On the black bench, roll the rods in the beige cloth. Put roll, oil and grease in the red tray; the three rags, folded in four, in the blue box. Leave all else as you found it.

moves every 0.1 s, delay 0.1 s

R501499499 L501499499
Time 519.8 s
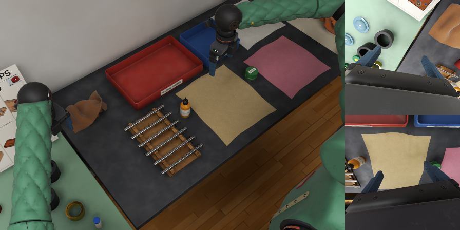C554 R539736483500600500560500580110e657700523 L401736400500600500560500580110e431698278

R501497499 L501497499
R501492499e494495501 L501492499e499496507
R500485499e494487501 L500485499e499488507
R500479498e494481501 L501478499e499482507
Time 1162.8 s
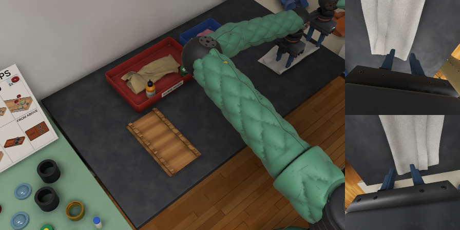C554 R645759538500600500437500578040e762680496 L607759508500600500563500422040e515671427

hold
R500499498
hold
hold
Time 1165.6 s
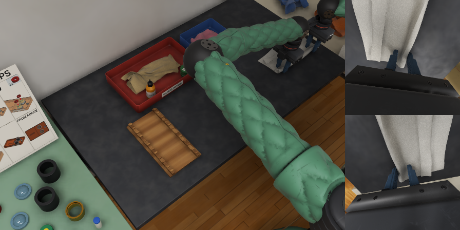C554 R645767539499600502437498578026e761681496 L607767508499600502562502422026e516675428

R498499502500500500493 L497499502500500500493
R498500502 L497499502
R498500502500500500495 L498500501500500500495
hold
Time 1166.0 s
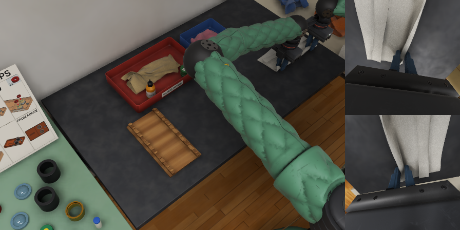C554 R643767540499600501437498578008e760681497 L606767510499600501563502422011e516675428

R500500499500500500497
hold
L500499499501500500496
L500499499501500500504
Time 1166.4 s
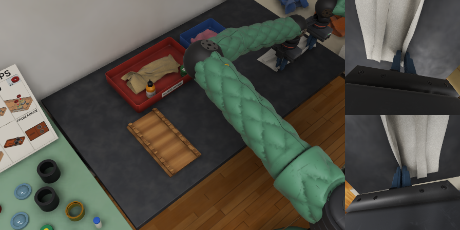C554 R643767540499600501437498578002e760681497 L606767510499600501563502422011e516675428

R500500499500500500497 L500500498500500500500
hold
hold
R500500499500500500504
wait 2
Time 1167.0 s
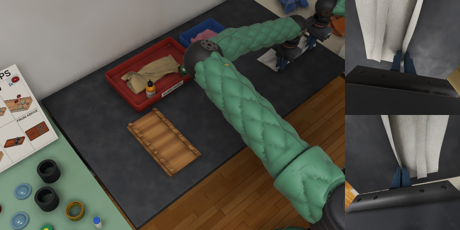C554 R643767540499600501437498578002e759681497 L606767510499600502563502422011e516675428

R500500499500500500490 L500499499500500500490
L499499499
R500499499
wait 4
R500497499 L500497499
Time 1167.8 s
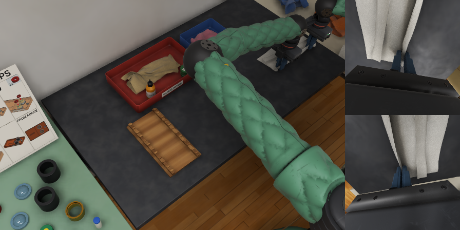C554 R643766540499600501437498578002e759681497 L606767510499600502563502422010e516675428

R500495500 L499494499
R499491500 L499490500
R499486500500500499500 L499486500
R498482501 L498483500499500499500
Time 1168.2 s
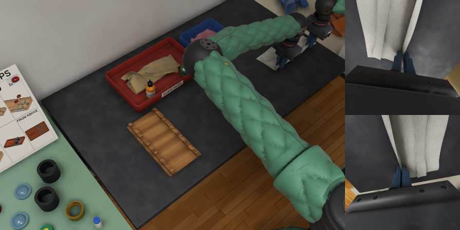C554 R643764541499600501437499578002e759681497 L606764511499600502563502422008e516674427

R497481501 L497481501e504494502
R497481502499500499500e492498506 L496482502
R496481503498500499500 L496481503499500499500
R494481504498500499500 L495481504498500499500
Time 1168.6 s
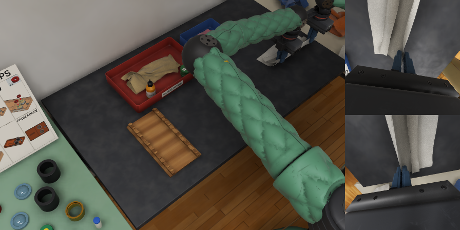C554 R642757542500600500437500578002e759680498 L604757512500600501562500422008e515670427

R493484504499500498500 L494484503498500499500
R493483505499500498500 L493484505498500499500
R493483505498500498500 L492484505498500498500
R492484506498500498500 L492484505
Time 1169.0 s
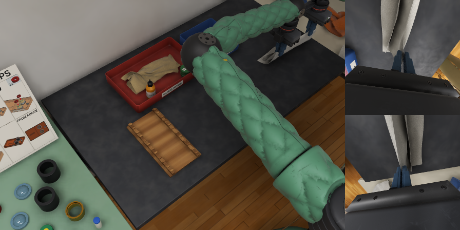C554 R639750545502600497437504578002e755679500 L602750514502600497562496422008e514668426

R491485506 L492484505499499499500
R491485507499500499500 L491485506498499499500
R491485507498500498500 L491486507498500499500
R490487507 L490487508499500499500
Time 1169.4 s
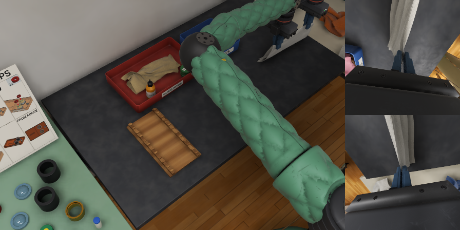C554 R635744548504600495437507578002e751678503 L598744518504600495563493422008e514667426

R490488508499500499500 L490488508499500499500
R491489507499500499500 L490489507499500499500e507503505
R492490506499500499500 L492491505499500499500e507500504
R495493503e487498507 L494493503e507504505
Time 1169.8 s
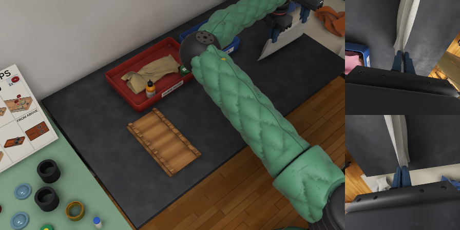C554 R631740552506600492437510577002e745676507 L594739522506600492563490423008e514666426

R497495501 L497495501e507506505
R498495500
R499498499 L499498499
hold
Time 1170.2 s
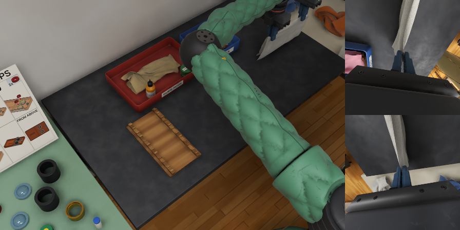C554 R630738553506599492437510577002e743675508 L593738523506600492562490422008e514665426

hold
hold
hold
hold
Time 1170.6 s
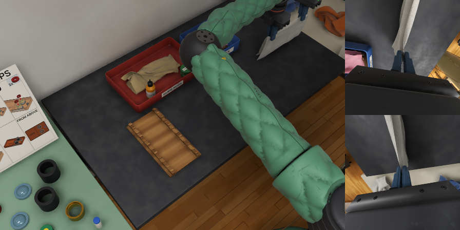C554 R629738553506599492438510577002e743675508 L592738523506600492562490423008e514665426

hold
hold
hold
hold
